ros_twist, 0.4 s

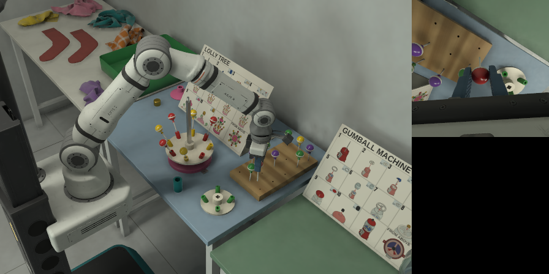R 532 -321 151, 5 2 -100, -83 -56 -5, 28. Base. Camera -301 -1086 1191, 48 60 -64, 78 -62 0

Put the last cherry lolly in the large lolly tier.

twist: {linear: {x: -0.160, y: 0.175, z: 0.093}, angular: {x: 0.52, y: 0.07, z: -0.18}}
gripper: {position: 0.022}
cmd_vel: {linear: {x: 0.000, y: 0.000}, angular: {z: 0.000}}
